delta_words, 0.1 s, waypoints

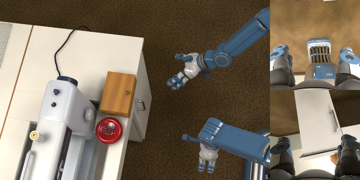R 12 1464 604, -80 60 1, -18 -24 -95, 115, tips 0 -72 116, 15 70 117, -15 70 117. L 109 1343 264, 0 100 0, 18 0 98, 115, tips 0 72 116, 15 -71 117, -15 -71 117. Camera 2153, -10 94 34, 99 11 0

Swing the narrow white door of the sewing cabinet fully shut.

done
